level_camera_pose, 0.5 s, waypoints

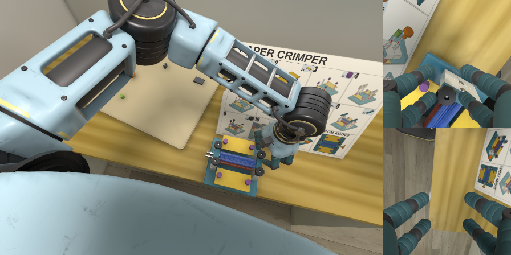R 410 292 80, 0 100 0, 9 0 100, 40, tips 19 -28 131, 19 28 131, -19 28 131, -19 -28 132. L 214 498 175, 7 100 2, 29 0 -96, 29, tips 19 23 131, 19 -22 131, -19 -21 130, -19 22 131. Base. Head 19 63. Camera 598, 0 89 45, 100 0 0
R602573270500600500509500600040t500500500i500500500m500500500r500500500 L554624294507600502529500404029t500500500i500500500m500500500r500500500 B500500500 E500500

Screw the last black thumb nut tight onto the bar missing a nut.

R603573270500600500509500600040 L549625297499600508600500507029m500499501r500501500
